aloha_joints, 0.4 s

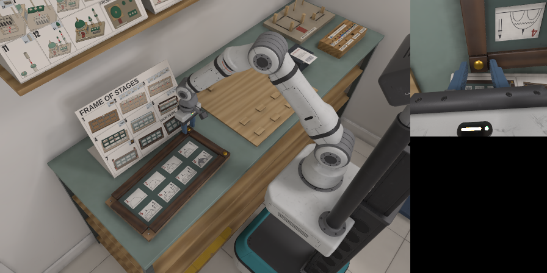R joints -18 40 100 0 40 14, 587 171 44, 0 0 -100, -7 100 0, 38. Torso joints 490. Base. Camera -80 797 1129, 42 -46 -78, -72 -69 2
[-0.314, 0.690, 1.745, 0.002, 0.702, 0.239, 0.34, 0.490, 0.000, 0.000, 0.000]

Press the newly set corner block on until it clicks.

[-0.313, 0.680, 1.742, 0.002, 0.714, 0.239, 0.34, 0.490, 0.000, 0.000, 0.000]
